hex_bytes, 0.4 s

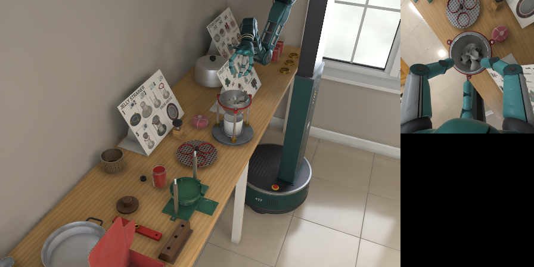R 202 976 1768, -20 94 -27, 0 28 96, 60, tips 0 -38 152, 33 19 152, -33 19 152. Base. Camera 2144, 0 61 79, 100 0 0

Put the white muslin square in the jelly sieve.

done
